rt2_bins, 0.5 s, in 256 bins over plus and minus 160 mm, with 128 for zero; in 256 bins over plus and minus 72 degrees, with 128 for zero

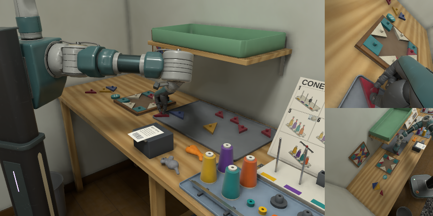R 435 -350 31, 2 0 -100, 58 82 1, 3, tips 15 32 124, 16 57 126, 7 44 74, -10 40 66, -21 39 60. Base. Camera -732 -727 558, 88 28 -39, 29 -96 -3

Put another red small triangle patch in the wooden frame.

0 133 137 145 128 128 128 255 129 133 126 129 124 127 128 128 124 128 128 124 129 129 125 128 128 128
